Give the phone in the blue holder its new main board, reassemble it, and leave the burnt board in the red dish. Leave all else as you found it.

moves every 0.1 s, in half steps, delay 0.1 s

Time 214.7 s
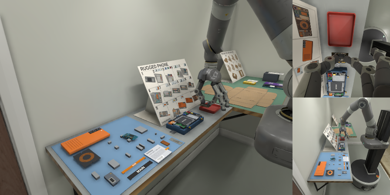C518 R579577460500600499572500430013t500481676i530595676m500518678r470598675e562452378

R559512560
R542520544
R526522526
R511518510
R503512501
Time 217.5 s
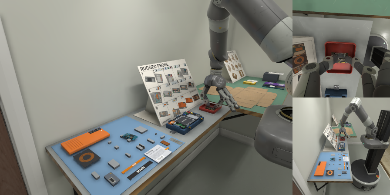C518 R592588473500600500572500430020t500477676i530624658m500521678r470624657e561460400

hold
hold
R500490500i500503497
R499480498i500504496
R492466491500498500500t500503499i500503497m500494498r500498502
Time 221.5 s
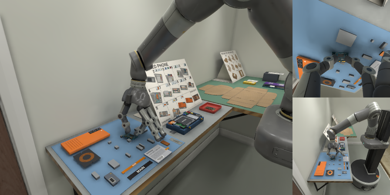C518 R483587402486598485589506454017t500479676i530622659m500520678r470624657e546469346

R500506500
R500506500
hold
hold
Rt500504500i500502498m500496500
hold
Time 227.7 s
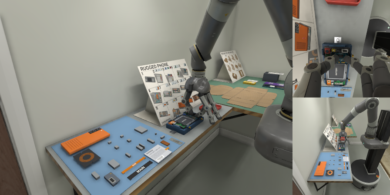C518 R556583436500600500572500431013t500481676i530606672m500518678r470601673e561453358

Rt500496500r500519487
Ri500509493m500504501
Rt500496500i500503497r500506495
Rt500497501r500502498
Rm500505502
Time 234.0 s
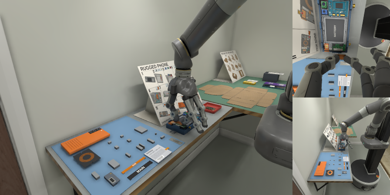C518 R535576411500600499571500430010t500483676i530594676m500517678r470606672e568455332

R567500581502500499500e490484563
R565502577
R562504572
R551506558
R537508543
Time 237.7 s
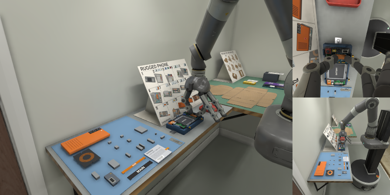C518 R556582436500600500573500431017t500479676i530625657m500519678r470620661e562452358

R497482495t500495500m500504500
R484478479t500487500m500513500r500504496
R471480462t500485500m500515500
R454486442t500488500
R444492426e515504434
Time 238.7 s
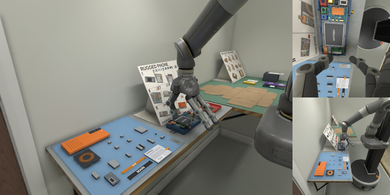C518 R534576407500600501572500431048t500463676i530625657m500535678r470625656e568454333

R433500417e511522446
R434500414e509524450
R435502416e506524454
R436506417e504528457
R439514422e498530463
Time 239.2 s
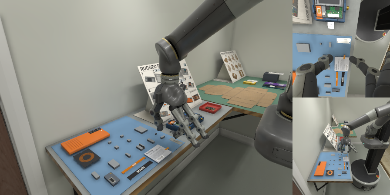C518 R514577382500600501572500430048t500463676i530625657m500535678r470625656e571463314

R453526440
R467536459
R483534480
R494524494
R500512500
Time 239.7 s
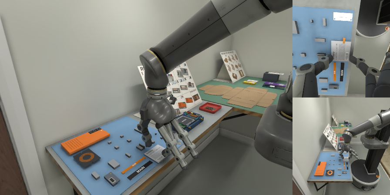C518 R506584371501600500572500430048t500463676i530625657m500535678r470625656e568470309

hold
hold
R501504502500502500500
R501508502
R500510500500502500500
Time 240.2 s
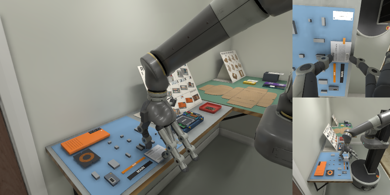C518 R506586372500600500571500430048t500463676i530625657m500535678r470625656e567471309

R500510500
R503508501
R503504501
R500502500
R500502500
hold
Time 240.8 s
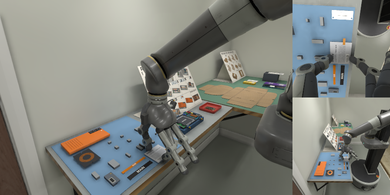C518 R506588372500600500571500429048t500463676i530625657m500535678r470625656e566472309

hold
Rt500505500m500495500
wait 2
Rt500505500m500495500
Rt500505500m500495500
Rt500505500m500494500
Rt500500499
Rm500494500
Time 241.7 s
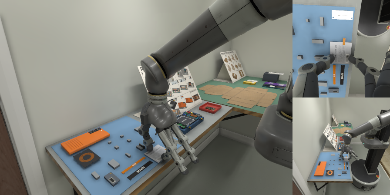C518 R506588372500600500571500429040t500468676i530625657m500532679r470625656e566472309

Rt500504499i500499501m500495499r500498502
Rt500508498i500493506m500491497r500494505
Rt500510498m500490496r500493506
Ri500493506m500489497r500493506
Ri500492506r500492506
Ri500492506r500492506
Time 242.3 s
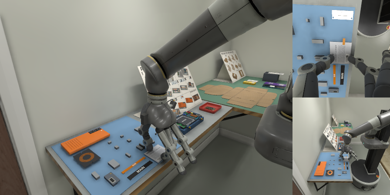C518 R506588372500600500571500429040t500467676i530618662m500531678r470619662e566472309

Ri500492506r500492506
Ri500492505r500492505
Ri500492505r500492505
R500500500
R500494500i500494503r500494503
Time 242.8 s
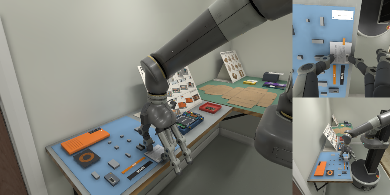C518 R506588372500600500571500429040t500467676i530606671m500531678r470606671e566472309

R502482503
R505466508i500496502r500495502
R515458524i500496502r500495502
R532456546i500496502r500495502
R544466567
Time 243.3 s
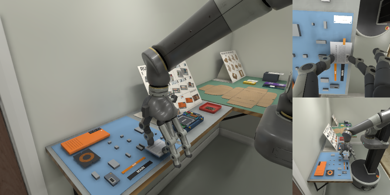C518 R508580375500600500571500429040t500468676i530599675m500531678r470598675e570466312

R551482581
R557494590i500498501r500498501
R559498590
R561498589500498500500e488474560
R558498589e487476562
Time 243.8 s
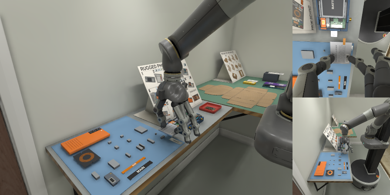C518 R523577398500600499571500430040t500468676i530596676m500531678r470595676e567458327

R557500587e485482562
R555502584e483486560
R548504572e484492553
R538508556e484496543
R523512537
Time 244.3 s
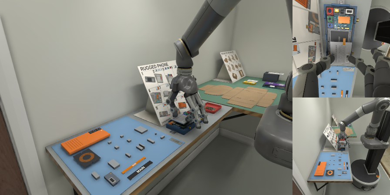C518 R537577419499600499572500430040t500468676i530596676m500531678r470594676e564454341

R511514517
R503510505
hold
R500500500
hold
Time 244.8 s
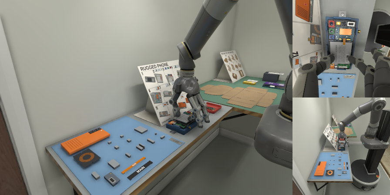C518 R540580424500600500572500430040t500468676i530596676m500531678r470594676e561455345

hold
R500502500
R500506500
R500508500
R500508500
R500506500
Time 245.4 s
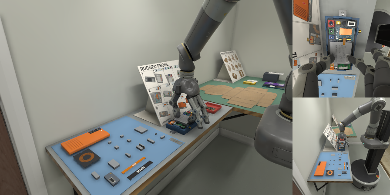C518 R540581424500600500572500430040t500468676i530596676m500531678r470594676e560456346

R500504500
R500502500
R500502500
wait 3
Rt500508498m500488497
Rt500505499i500507496m500492498r500508496
Rt500499500i500520488m500498499r500520489
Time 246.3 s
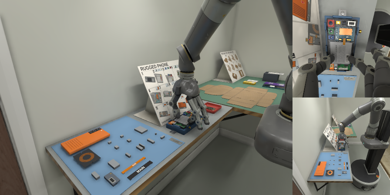C518 R540582424500600500571500430040t500468676i530596676m500531678r470596676e560456346

Rt500495500i500521487m500503500r500520488
Rt500494500i500519487m500504500r500516489
Rt500494500i500514489m500505500r500514489
Rt500495500i500509493
Rt500496500m500501500
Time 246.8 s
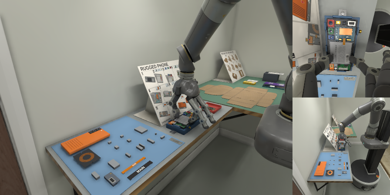C518 R540582424500600500572500430048t500463676i530622659m500535678r470620661e560456346

Rr500503498
hold
hold
R500492500
R499484498500496500500t500495500m500505500
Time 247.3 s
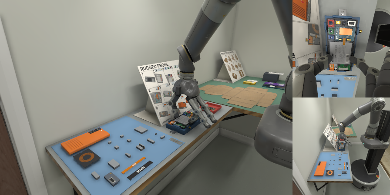C518 R540582424500600500572500430051t500461676i530625657m500535678r470625657e560456346

R491480489500490500500t500488500m500513500
R483480477500482500500t500489500
R474484462500474500500
R468488449500468500500
R462494444500466500500
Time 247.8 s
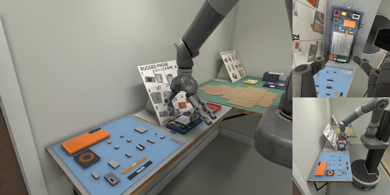C518 R535577416499600500584500446074t500450676i530625657m500548678r470625657e567452341

R461498442500464500500
R459500443500464500500
R459500443500464500500
R461500442500464500500
R461500442500464500500
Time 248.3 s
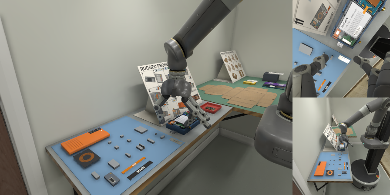C518 R525577402500600501597500474075t500449676i530625657m500548678r470625657e572451336

R461500442498464501500
R459500443497464499500
R459498443500466500500
R461498442500466500500
R463500441498464501500
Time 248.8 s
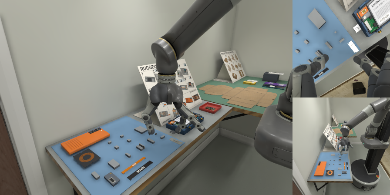C518 R513577385500600501600500509075t500449676i530625657m500548678r470625657e574451332

R459500443498464501500
R459500443498464501500
R461500442500464500500
R460502445500464500500
R460506445498464501500
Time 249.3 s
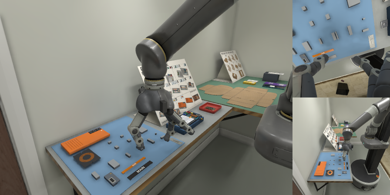C518 R501577368501600500589499546075t500449676i530625657m500548678r470625657e574453329

R463514445498466501500
R466522450498466501500
R475528464498470501500
R484532479498478501500
R494528490499486503500
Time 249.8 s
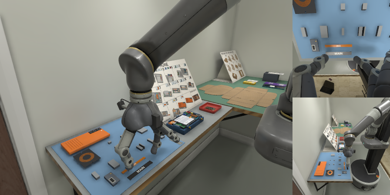C518 R494582357501600500573500568075t500449676i530625657m500548678r470625657e569456327

R498520497501492502500
R500510500
hold
hold
hold
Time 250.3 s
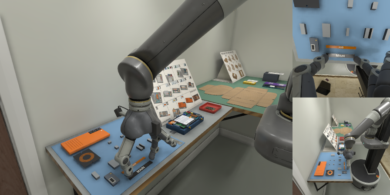C518 R493586356500600500569500572075t500449676i530625657m500548678r470625657e567458327

R500504500
R501508502500502500500
R501510502
R500508500
R500506500
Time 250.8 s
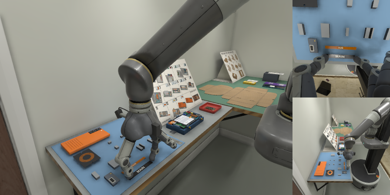C518 R493588356500600500570500572075t500449676i530625657m500548678r470625657e566459326

R500504500
hold
R500502500
Rm500501500
hold
Rt500504500m500496500
Rt500505500m500495500
hold
Rt500505500m500495500
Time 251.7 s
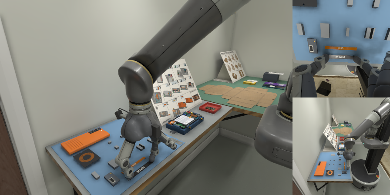C518 R493588356500600500570500572072t500452676i530625657m500547678r470625657e566459326

Rt500505500m500495500
Rt500500501m500495500
hold
Rt500503500i500499501r500499501
Rt500506499i500495504m500492499r500495504
Ri500492507r500492507
Ri500492506r500492507
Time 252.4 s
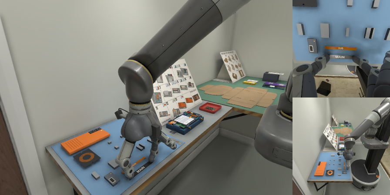C518 R493588356500600500570500572069t500453676i530624658m500545678r470623658e566459326

Ri500492506r500492506
Ri500492506r500494505
Ri500492505r500495504
Ri500492505r500494504
Rr500497502
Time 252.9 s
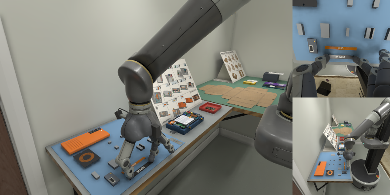C518 R493588356500600501570499572069t500453676i530611668m500545678r470613667e566459326

R500496500i500494504r500499500
R501488502
R503474505
R509462511
R525454529
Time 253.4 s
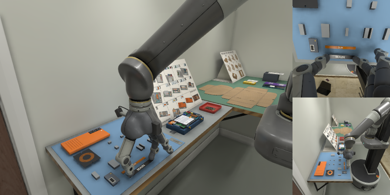C518 R493586356500600500570500572069t500453676i530603673m500545678r470605672e568458327

R542456552
R556472571i500501499
R563488581
R564496583
R567498583i500498500
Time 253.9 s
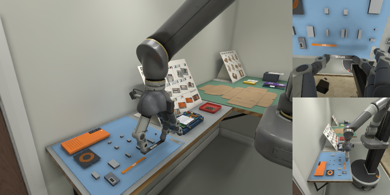C518 R507577374499600500570500572068t500453676i530603673m500545678r470604672e578447339

R567500583
R567500583
R565500584
R565500584
R567500583
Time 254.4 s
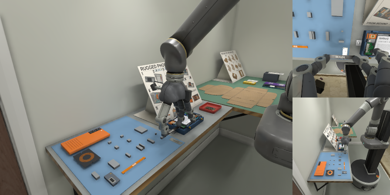C518 R525577397499600500570501572068t500453676i530600673m500545678r470604672e584441352

R567500583
R565500580
R559502574
R547506560
R535510544
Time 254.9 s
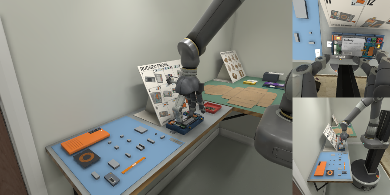C518 R543577418499600500570501572068t500453676i530600673m500545678r470604672e586439362

R519514526
R506514510
R501508502
hold
hold
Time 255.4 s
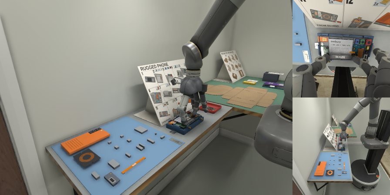C518 R546580423500600500570500572068t500453676i530600673m500545678r470604672e583440364

R500502500500502500500
R500506500
R500508500
R500506500
R500504500
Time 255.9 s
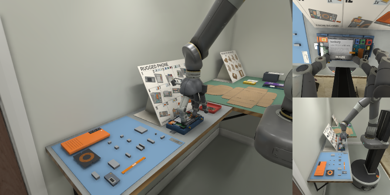C518 R546581423500600500570500571068t500453676i530600673m500545678r470604672e582441364

R500504500
R500504500
R500504500
R500506500e490504495
R500508500
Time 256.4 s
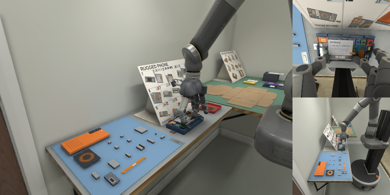C518 R546582423500600500570500571069t500453676i530600673m500545678r470604672e580441364

R500510500
R500510500
hold
R500510500
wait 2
R500506500
R500504500
R500500500
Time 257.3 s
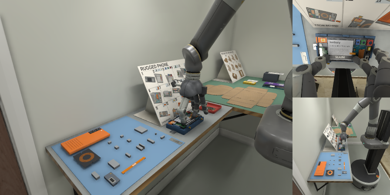C518 R546582423500600500570500571069t500453676i530600673m500545677r470604672e580442363

R500498500i500500501m500492500r500509494
Rt500503500i500506497m500495500
R500498500t500499500i500516490m500499500r500515489
Rt500497500i500519487m500503500r500509493
Rt500496500i500519486m500504500r500506495
Ri500510492r500506495
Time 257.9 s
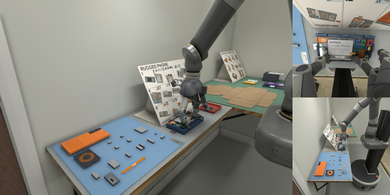C518 R546582423500600500570500571069t500453676i530613666m500545678r470617664e580441363

Ri500506495m500502500r500507494
Rt500499500
hold
hold
R499490498
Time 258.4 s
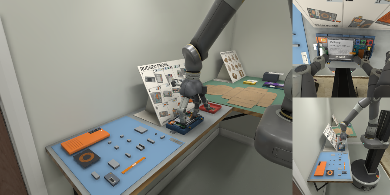C518 R546582423500600500570500571075t500449676i530625657m500548678r470624658e580441363

R496482493
R483478480
R465480463
R445486443
R434494428500498500500
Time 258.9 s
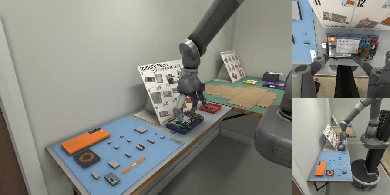C518 R539577415500600500571500571075t500450676i530625656m500548678r470624658e584440359

R427498421
R426500419498498501500
R424500420498496501500
R426500419
R426500419
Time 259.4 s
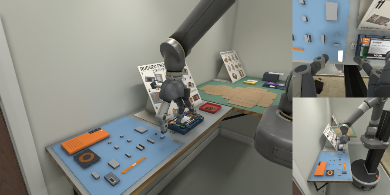C518 R520576395500600500569500573075t500449676i530625656m500548678r470624658e580443350

R425500419500498500500e470526453
R424500420e470528453
R424502420498498501500e471530457
R427506421
R431514425498498501500
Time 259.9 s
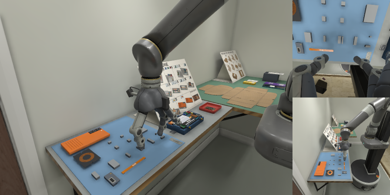C518 R499577373501600500568499573075t500449676i530625656m500548678r470624658e572450337

R444528441
R461538461499498503500
R481536481
R495526496
R501514502
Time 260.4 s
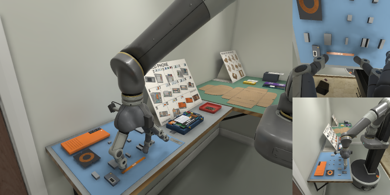C518 R488585361500600500567499574075t500449676i530625656m500548678r470624658e563460329

R501504502
hold
hold
R500504500
R500508500500498500500
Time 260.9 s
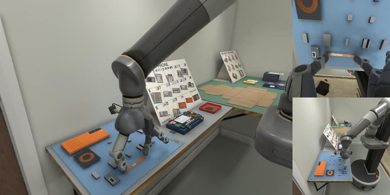C518 R488586361500600500567500574075t500449676i530625656m500548678r470624658e563460329

R500510500
R499508503
R501506502
R500506500
hold
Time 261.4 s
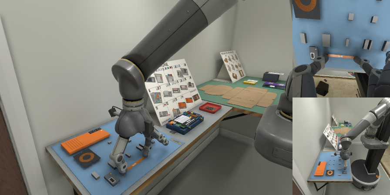C518 R488588361500600500566500575075t500449676i530625656m500548678r470624658e562461329

hold
Rt500504500m500496500
Rt500505500m500495500
hold
Rt500505500m500495500
Rt500505500m500495500
Rt500505500m500495500
Rt500501500
